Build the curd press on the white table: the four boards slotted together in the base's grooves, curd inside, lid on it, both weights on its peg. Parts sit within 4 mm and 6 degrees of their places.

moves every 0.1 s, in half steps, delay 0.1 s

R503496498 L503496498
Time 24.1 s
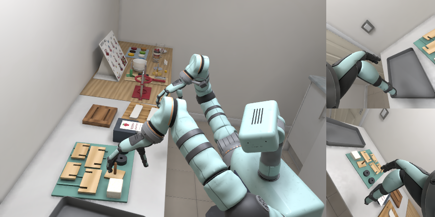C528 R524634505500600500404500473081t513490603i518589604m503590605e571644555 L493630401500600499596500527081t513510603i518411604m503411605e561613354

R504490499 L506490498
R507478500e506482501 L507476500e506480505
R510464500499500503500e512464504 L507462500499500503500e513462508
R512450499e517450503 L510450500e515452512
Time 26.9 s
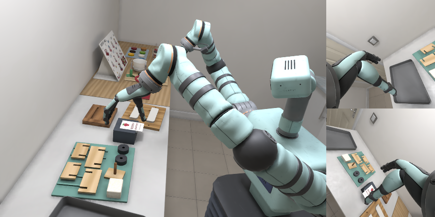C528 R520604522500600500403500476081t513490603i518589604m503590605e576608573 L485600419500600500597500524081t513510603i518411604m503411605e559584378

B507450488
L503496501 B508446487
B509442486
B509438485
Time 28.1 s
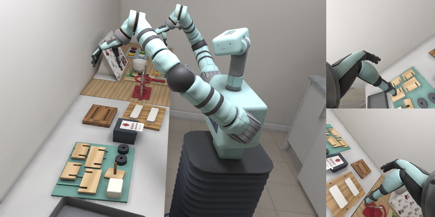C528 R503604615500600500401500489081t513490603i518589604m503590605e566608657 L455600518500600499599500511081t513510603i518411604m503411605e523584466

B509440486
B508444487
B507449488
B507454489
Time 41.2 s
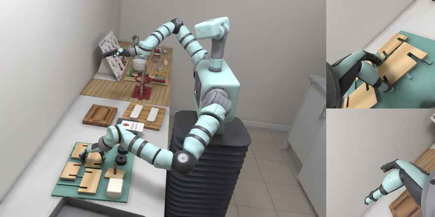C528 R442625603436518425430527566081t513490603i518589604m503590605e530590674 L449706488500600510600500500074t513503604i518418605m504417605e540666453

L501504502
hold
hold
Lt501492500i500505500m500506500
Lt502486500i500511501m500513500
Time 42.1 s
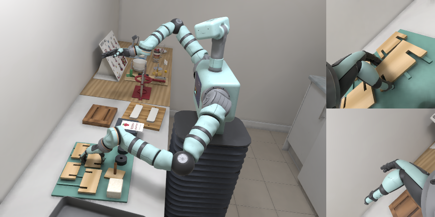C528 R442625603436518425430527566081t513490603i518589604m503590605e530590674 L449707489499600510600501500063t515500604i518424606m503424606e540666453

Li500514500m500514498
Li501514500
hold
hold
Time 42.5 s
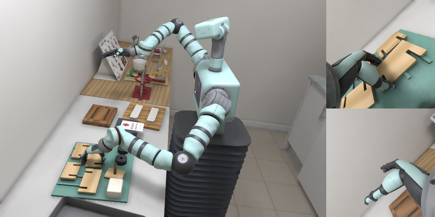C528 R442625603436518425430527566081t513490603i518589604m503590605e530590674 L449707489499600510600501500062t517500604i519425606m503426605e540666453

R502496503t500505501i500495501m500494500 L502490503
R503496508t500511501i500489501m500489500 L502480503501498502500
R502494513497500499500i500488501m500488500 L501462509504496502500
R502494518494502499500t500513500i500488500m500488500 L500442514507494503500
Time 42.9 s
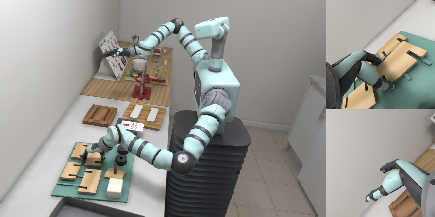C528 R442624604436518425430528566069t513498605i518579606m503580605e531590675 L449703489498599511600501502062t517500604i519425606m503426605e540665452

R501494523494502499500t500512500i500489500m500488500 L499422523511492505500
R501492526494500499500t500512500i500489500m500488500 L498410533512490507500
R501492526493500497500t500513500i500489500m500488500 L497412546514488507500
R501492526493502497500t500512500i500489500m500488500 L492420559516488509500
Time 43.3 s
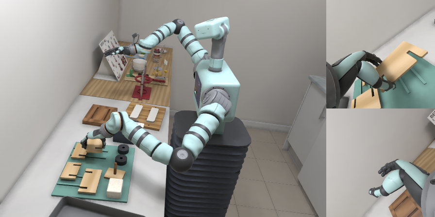C528 R441623610436515425431532565042t513512605i518566606m503567605e533591679 L448686497493598520599505510062t517500604i519425606m503426605e537659452

R501492526494502499500t500503500i500498500m500499500 L489432573516488509500e459502528
R499492527494500499500t501514497i500490498m500495499 L487442584516486509500
R499492527493500497500t500501500i500497500m500497500 L488450593517486508500
R501492526493502497500t500501500i500498500m500497500 L488454596517488508500
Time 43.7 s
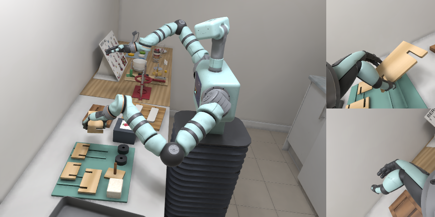C528 R441622615435513425432536564023t513523603i518557605m504560605e536592682 L445673515484594530597510521062t517500604i519425606m503426605e527660459

R501492526494502499500t501510498i500493499m500495499 L488454596516488509500
R501492526494500499500t500500501i500500501m500499500 L488454596516486509500
R502492525493500497500t500507499i500494499m500497500 L488454596516486509500
R502492525493502497500t499495501i500504500m500501500 L486454594516488509500
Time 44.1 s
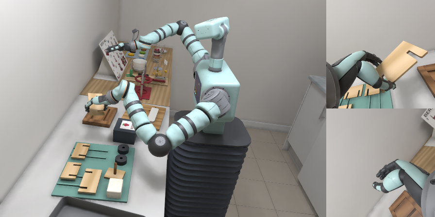C528 R441621621435510425433540563019t513525604i518555605m504557605e539593685 L441663537475589539594512532062t517500604i519425606m503426605e515660472

R500492524494502499500m500501500 L486454594516488509500
R500492524494500499500m500501500 L489454594516486509500
R500492524493500497500 L489454594518486509500
R501490523493502497500 L488454596518488509500
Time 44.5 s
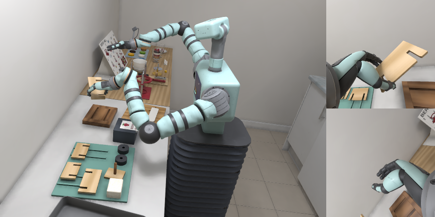C528 R440620627435507425434544561024t512522604i518558605m504558605e542595688 L438654558466582546589513543062t517500604i519425606m503426605e505658490

R501490523496502498500 L486454594516488509500
R501492523494502499500 L488454593516486509500
R501492523494500499500 L488456593516486509500
R501492523494500499500 L488456593516488509500e486464587
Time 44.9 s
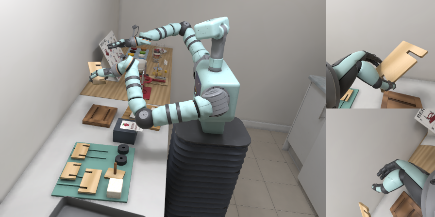C528 R440619633434505425436548560024t512521604i518558605m504558605e545596690 L434644580456574551584513553062t517500604i519425606m503426605e500653511

R501490523493502497500 L488454593517488510500e491456586
R501490523493502497500 L488454593517486510500e497452589
R502490521494500499500 L488454593517486510500e504446591
R502492521494500499500 L487454591516488509500e512438589
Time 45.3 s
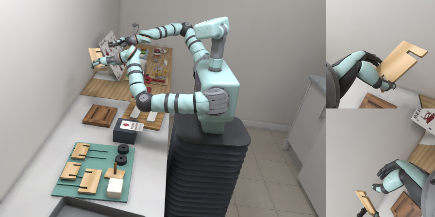C528 R439617638434502425437552558024t512521604i518558605m504558605e547596692 L431634601446564555577511563062t517500604i519425606m503426605e500642531

R498492518496502498500 L490460582514490507500e514428578
R495492511496502498500 L493466568513490508500e517424564
R488494496496500498500 L493474543509492506500e517438546
R483494485 L494480523507496503500e514456531
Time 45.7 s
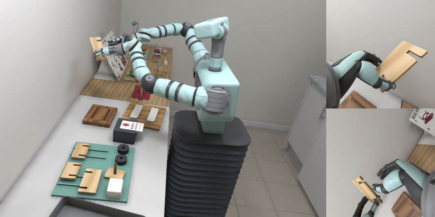C528 R437617641433501426438555556024t512521604i518558605m504558605e547596691 L428627617439557555571509569062t517500604i519425606m503426605e503627545

R478496474 L498488508e508478516
R478496471
R484496477
R492496484
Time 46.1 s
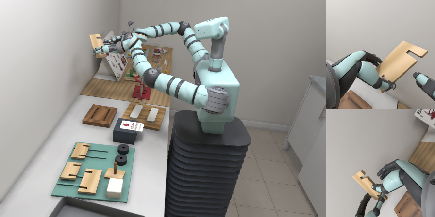C528 R432617636433501426438555556024t512521604i518558605m504558605e542594687 L428626619439556556571508570062t517500604i519425606m503426605e504625547

hold
hold
hold
hold
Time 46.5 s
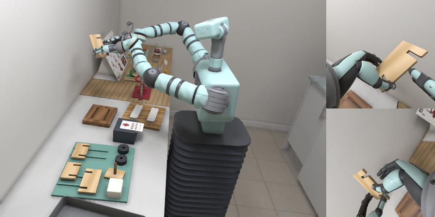C528 R432616636433501426438555556024t512521604i518558605m504558605e541594686 L428626619439556556571508570062t517500604i519425606m503426605e504625547

hold
hold
R502496496 L504496495
R503496493 L503496493
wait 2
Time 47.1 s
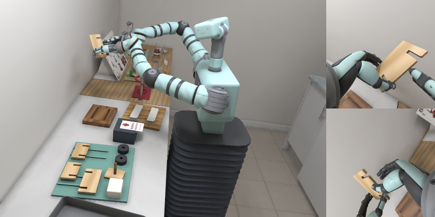C528 R432616635433501426438555556024t512521604i518558605m504558605e541594686 L427626618439556556571508570062t517500604i519425606m503426605e504625546

L505496497
hold
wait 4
R497496495499500496500
R490494492499500491500
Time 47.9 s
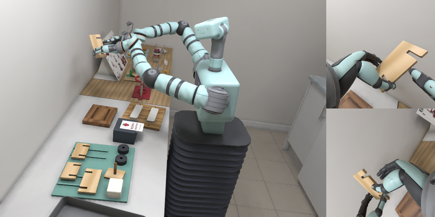C528 R431616635433502426439556556024t512521604i518558605m504558605e540593686 L428626618439556556571508570062t517500604i519425606m503426605e504625546

R484492484499500491500
R481494479
R484496480501500497500e478498481
R489498483
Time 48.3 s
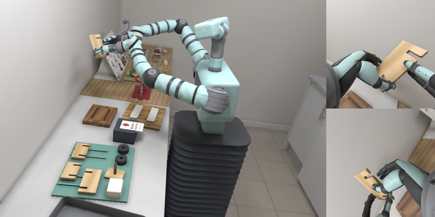C528 R427616632434504425442559556024t512521604i518558605m504558605e536591681 L428626618439556556571508570062t517500604i519425606m503426605e504625546

hold
R502496496
hold
hold
Rt501506500i500494500m500493500
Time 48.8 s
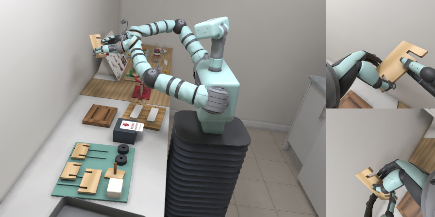C528 R426616631433504425442559556024t512521604i518558605m504558605e535591680 L428626618439556556571508570062t517500604i519425606m503426605e504625546

Rt501512499i501493500m500491498
Rt502513499i501493500m500490498
Rt502512499i500491499m500490497
Rt501508499i499491498m500491497
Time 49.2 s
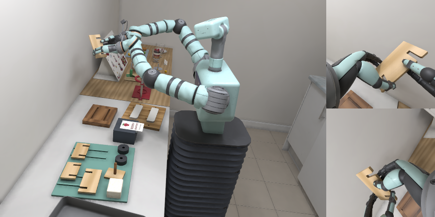C528 R426616631433505425442559556005t514532604i519550605m503549604e535591680 L428626618439556556571508570062t517500604i519425606m503426605e504625546

Rt501512497i499490497m500490496
Rt501518494i499489496m501489495
Rt502520493i499488495m501489494
Rt502522491i499487494m501488493
Rt501523490
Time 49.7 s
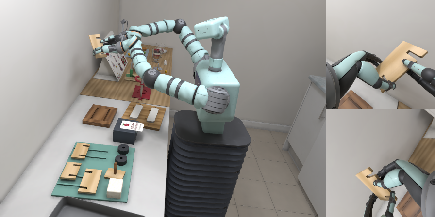C528 R426616631433504425442559556003t514532605i519547604m502547604e535591680 L428626618439556556571508570062t517500604i519425606m503426605e504625546

Rt501524489
hold
Lt500482500i500510500m500510499
L505496497t500494500i500503500m500503500
Lt500501500i500499500m500499500e500492500
L505494497t500501500i500499500m500499500
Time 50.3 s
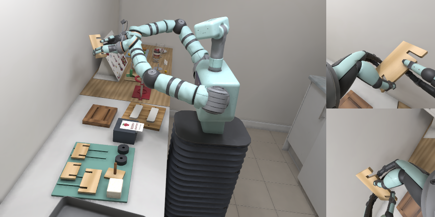C528 R426616631434504425442559556002t513532605i520546604m501546603e535591680 L428626618439556556571508570063t517501604i519425606m503425606e504624546

L505492494t500502500i500498500m500498500e499490498
L510490490t500502500i500498500m500498500e497494492
L514488485t499504500i500495500m500493500
R504498495502498499500 L524480474t497502500
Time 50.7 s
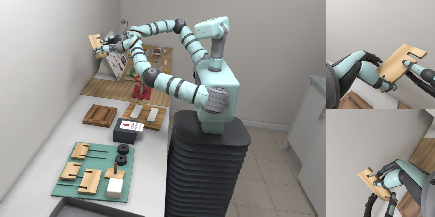C528 R426616631434504425442559556002t514531605i520546604m501545603e535590680 L429625617439556556571508570069t517504604i519422606m503423606e503624543

R503502493504498499500 L533474460i499497500
R504508488510496500500 L537480444496502498500t497499501
R505514482517490500500 L535490428492506496500i499499500
R504520478524486500500 L528508416489508495500
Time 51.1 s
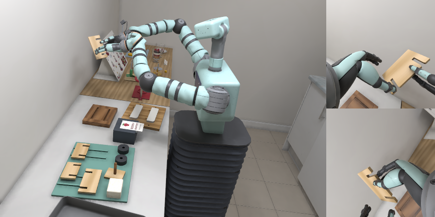C528 R426618629436509424440556557002t514531605i520546604m501545603e534590679 L435621608440557556572509569075t514506604i518418606m503417606e499629531

R504526473529484500500 L520526409487510495500
R504530471532484500500 L515536405484510491500t499499500
R505530468532484500500 L511540403484510491500e499536409
R505530468532482500500 L511540403484512491500e505530405
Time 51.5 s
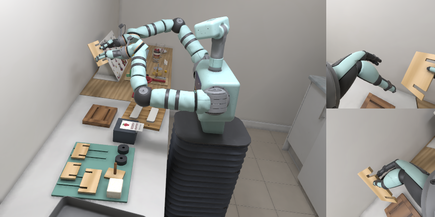C528 R426625624445526421433543560002t514531605i520546604m501545603e531588674 L439628588447565554578512562075t513504605i518417606m503417606e497638512

R503532469532482500500e477510484 L513540402483512490500e512528407
R503530469532482500500e473528496 L513540402482512491500e520526409
R506530469533482499500e472542505 L511542403483512492500e526524410
R505530468534484501500e470556509 L511542406484512491500
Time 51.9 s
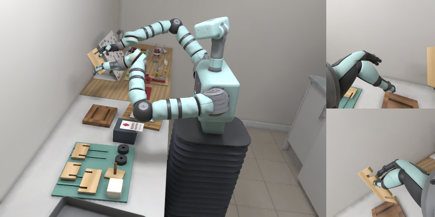C528 R427633617456546423425529560002t514531605i520546604m501545603e526593673 L441638567456575550584514553074t513504605i518417606m503417606e501644491

R504522478526488502500e474552508 L511538410484510491500
R504508492510494500500 L508522444491506494500
hold
hold
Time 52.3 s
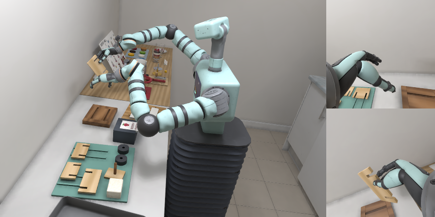C528 R427638613462557428421520558002t514531605i520546604m501545603e523599674 L443645551462580546587514547075t513504605i518417606m503417606e506647480

hold
hold
hold
hold
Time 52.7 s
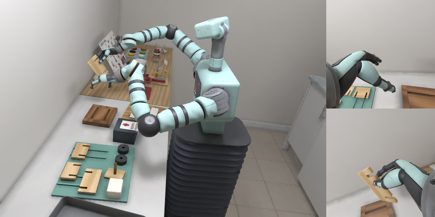C528 R427638614462557427421520557002t514531605i520546604m501545603e523599674 L443645552463581546587514547075t513504605i518417606m503417606e505647481

hold
L503498501
hold
hold
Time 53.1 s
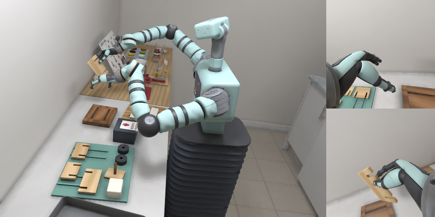C528 R427638614462557427421520557002t514531605i520546604m501545603e523599674 L443645552463581546587514547075t513504605i518417606m503417606e505647481

hold
R511492502503502501500 L504500488497502499500
R522486507504504499500 L505506475496504498500
R537478516506506498500e524470508 L508516456493506497500
